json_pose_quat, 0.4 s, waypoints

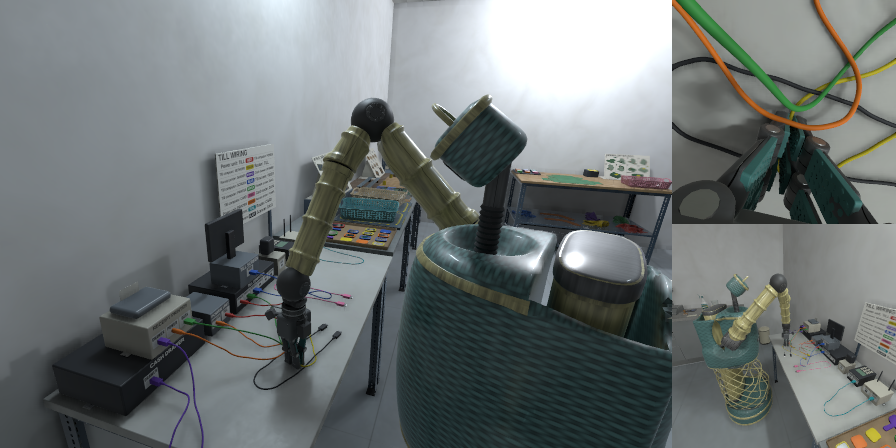R 464 125 817, 1 0 -100, -1 -100 0, 3. Base. Camera -106 699 1474, 58 -76 -31, -79 -61 2
{"arm": {"position": [0.464, 0.125, 0.817], "rotation": [0.002, 1.000, -0.005, 0.004], "gripper": 0.003}, "base": [0.000, 0.000, 0.000]}

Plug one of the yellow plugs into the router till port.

{"arm": {"position": [0.459, 0.125, 0.823], "gripper": 0.000}}
